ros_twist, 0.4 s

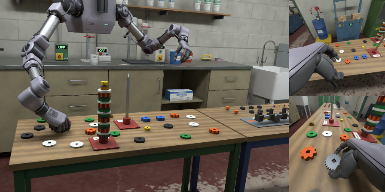R 332 -465 13, -31 33 -89, 79 61 -5, 36, tips 16 11 124, 24 81 126, 5 44 74, -11 40 66, -27 38 60. L 482 317 322, -18 -42 -89, -95 31 5, 45, tips 15 -17 124, 23 -77 125, 5 -77 125, -11 -40 66, -27 -38 59. Base. Camera 1377 -1170 493, -60 77 -24, 78 62 6

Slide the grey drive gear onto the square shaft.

right_twist: {linear: {x: 0.000, y: 0.000, z: 0.000}, angular: {x: 0.00, y: 0.00, z: 0.00}}
right_gripper: {position: 0.019}
right_thumb: {thumb_x: 0.001, thumb_y: 0.031, thumb_z: -0.002}
right_index: {index_x: -0.003, index_y: -0.028, index_z: -0.005}
right_middle: {middle_x: 0.000, middle_y: 0.000, middle_z: -0.008}
right_ring: {ring_x: 0.000, ring_y: 0.000, ring_z: -0.007}
right_little: {little_x: 0.000, little_y: 0.000, little_z: -0.007}
left_twist: {linear: {x: 0.000, y: 0.000, z: 0.000}, angular: {x: 0.00, y: 0.00, z: 0.00}}
left_gripper: {position: 0.045}
left_thumb: {thumb_x: 0.000, thumb_y: 0.000, thumb_z: 0.000}
left_index: {index_x: 0.000, index_y: 0.000, index_z: 0.000}
left_middle: {middle_x: 0.000, middle_y: 0.000, middle_z: 0.000}
left_ring: {ring_x: 0.000, ring_y: 0.000, ring_z: 0.000}
left_little: {little_x: 0.000, little_y: 0.000, little_z: 0.000}
cmd_vel: {linear: {x: 0.000, y: 0.000}, angular: {z: 0.000}}
